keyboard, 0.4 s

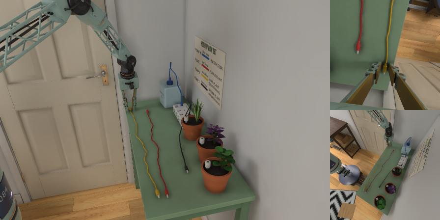R -251 749 1466, -5 98 17, -96 0 -26, 30. Camera 776, -1 47 88, 100 3 0

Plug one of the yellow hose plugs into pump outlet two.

> f1 x10
